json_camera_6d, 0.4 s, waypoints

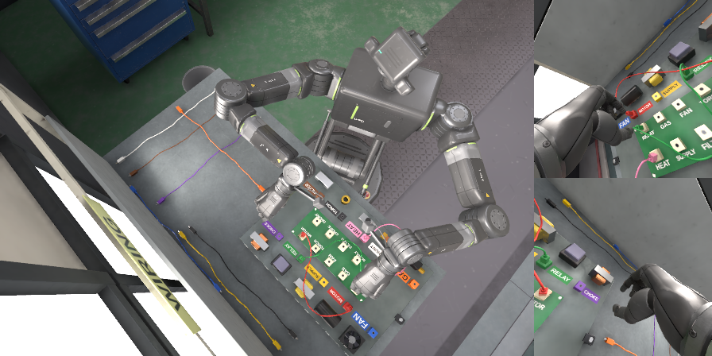R 12 109 1031, -7 25 97, -70 67 -22, 16, tips 15 25 124, 15 69 126, 6 43 74, -10 40 66, -21 39 60. L 282 310 956, 10 41 91, 73 -64 21, 16, tips 15 -25 124, 15 -69 126, 6 -44 74, -10 -40 66, -22 -39 60. Base. Camera 1169, -1 -33 -94
{"right": {"position": [0.012, 0.109, 1.031], "rotation": [0.706, 0.697, -0.129, -0.705, 0.673, -0.225], "gripper": 0.016, "thumb": [0.015, 0.025, 0.124], "index": [0.015, 0.069, 0.126], "middle": [0.006, 0.043, 0.074], "ring": [-0.010, 0.040, 0.066], "little": [-0.021, 0.039, 0.060]}, "left": {"position": [0.282, 0.310, 0.956], "rotation": [-0.671, -0.644, 0.368, 0.735, -0.645, 0.210], "gripper": 0.016, "thumb": [0.015, -0.025, 0.124], "index": [0.015, -0.069, 0.126], "middle": [0.006, -0.044, 0.074], "ring": [-0.010, -0.040, 0.066], "little": [-0.022, -0.039, 0.060]}, "base": [0.000, 0.000, 0.000]}

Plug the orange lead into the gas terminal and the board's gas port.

{"right": {"position": [-0.047, 0.031, 1.059], "rotation": [0.663, 0.740, 0.110, -0.711, 0.669, -0.216], "gripper": 0.016, "thumb": [0.015, 0.025, 0.124], "index": [0.015, 0.069, 0.125], "middle": [0.006, 0.044, 0.073], "ring": [-0.010, 0.040, 0.066], "little": [-0.021, 0.039, 0.060]}, "left": {"position": [0.241, 0.265, 0.972], "rotation": [-0.633, -0.519, 0.575, 0.726, -0.656, 0.208], "gripper": 0.016, "thumb": [0.015, -0.025, 0.124], "index": [0.015, -0.069, 0.125], "middle": [0.006, -0.044, 0.073], "ring": [-0.010, -0.040, 0.066], "little": [-0.021, -0.039, 0.059]}, "base": [0.000, 0.000, 0.000]}
